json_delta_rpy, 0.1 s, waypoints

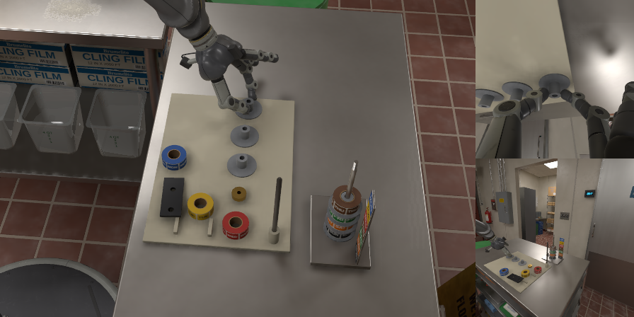R 690 65 41, 40 -36 -84, 73 68 6, 21, tips 0 -23 176, 30 124 157, 0 21 178, -30 124 157. Base. Camera 233 -884 1137, 26 57 -78, 91 -41 1

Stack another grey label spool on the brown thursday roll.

{"arm": {"position": {"x": 0.0, "y": 0.0, "z": 45.0}, "rotation": {"roll": -0.1, "pitch": -0.4, "yaw": -0.7}, "grip": 0.02, "thumb": {"thumb_x": 0.0, "thumb_y": 9.6, "thumb_z": -3.5}, "index": {"index_x": 0.0, "index_y": -11.7, "index_z": 9.6}, "middle": {"middle_x": 0.0, "middle_y": -15.0, "middle_z": -5.3}, "ring": {"ring_x": 0.0, "ring_y": -11.7, "ring_z": 9.1}}}
